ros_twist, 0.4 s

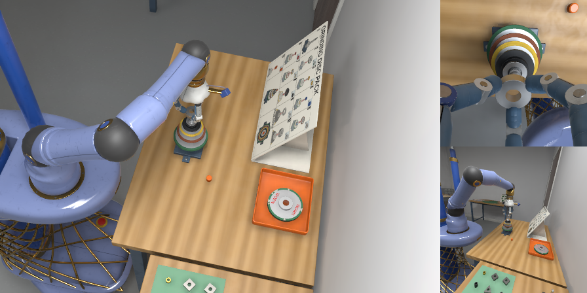R 410 240 188, 0 0 -100, -47 -88 0, 30, tips 0 -22 145, 19 11 146, -21 12 146. Base. Camera 559 -595 1402, -3 52 -86, 98 19 8

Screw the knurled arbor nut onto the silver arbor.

twist: {linear: {x: 0.004, y: -0.003, z: -0.019}, angular: {x: 0.00, y: 0.00, z: 0.00}}
gripper: {position: 0.015}
thumb: {thumb_x: 0.000, thumb_y: 0.000, thumb_z: 0.000}
index: {index_x: 0.000, index_y: 0.000, index_z: 0.000}
middle: {middle_x: 0.000, middle_y: 0.000, middle_z: 0.000}
cmd_vel: {linear: {x: 0.000, y: 0.000}, angular: {z: 0.000}}
